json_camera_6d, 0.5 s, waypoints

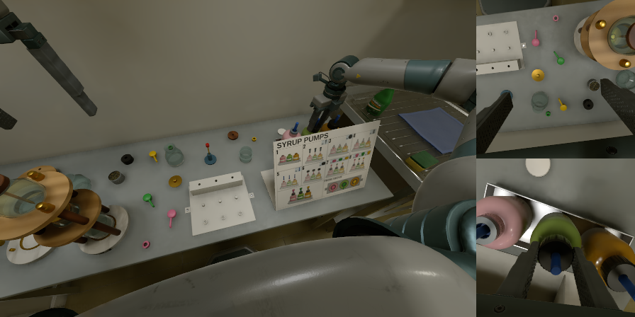R 351 -146 767, 0 57 82, 91 -35 24, 47. L -354 -83 313, 0 57 82, -97 21 -15, 128. Base. Head -15 55. Camera 1490, 0 -57 -82
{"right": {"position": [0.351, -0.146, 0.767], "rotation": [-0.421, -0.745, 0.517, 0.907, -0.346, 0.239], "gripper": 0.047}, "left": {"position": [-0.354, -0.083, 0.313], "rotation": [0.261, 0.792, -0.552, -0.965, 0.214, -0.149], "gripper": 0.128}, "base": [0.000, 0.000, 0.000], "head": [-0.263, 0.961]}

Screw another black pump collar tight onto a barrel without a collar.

{"right": {"position": [0.350, -0.147, 0.767], "rotation": [0.717, -0.572, 0.399, 0.697, 0.588, -0.411], "gripper": 0.041}, "left": {"position": [-0.354, -0.083, 0.313], "rotation": [0.261, 0.793, -0.551, -0.965, 0.214, -0.149], "gripper": 0.128}, "base": [0.000, 0.000, 0.000], "head": [-0.264, 0.961]}
